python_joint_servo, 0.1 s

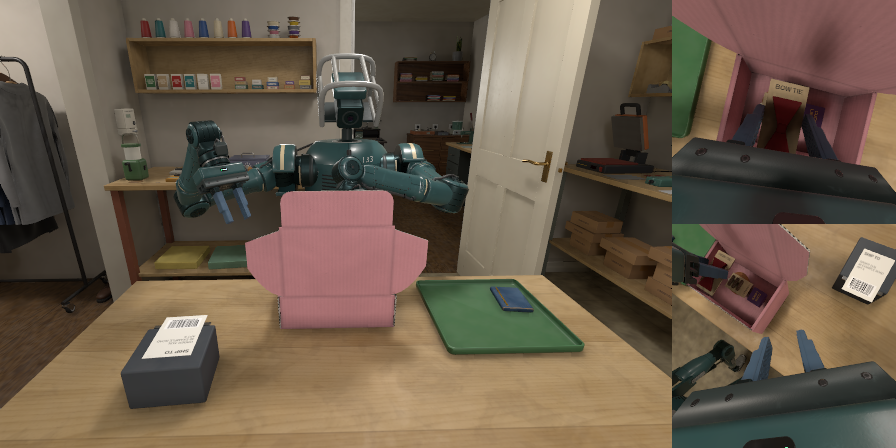R joints 66 56 -26 104 -91 102 -4, 480 -283 1057, 38 38 -84, 70 -71 -1, 36. L joints 87 8 -73 87 -120 100 73, 531 -25 964, 44 1 -90, 2 -100 -1, 54. Torso joints 305. Base. Camera 1244 -84 1303, -94 4 -33, 4 100 0
right.servo_j([1.152, 0.980, -0.461, 1.822, -1.586, 1.788, -0.071])
right.gripper.move(0.036)
left.servo_j([1.517, 0.132, -1.279, 1.512, -2.100, 1.744, 1.271])
left.gripper.move(0.054)
torso.move(0.305)
base.move(0.000, 0.000, 0.000)

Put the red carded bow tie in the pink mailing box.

left.servo_j([1.537, -0.030, -1.304, 1.338, -2.119, 1.710, 1.268])
left.gripper.move(0.044)
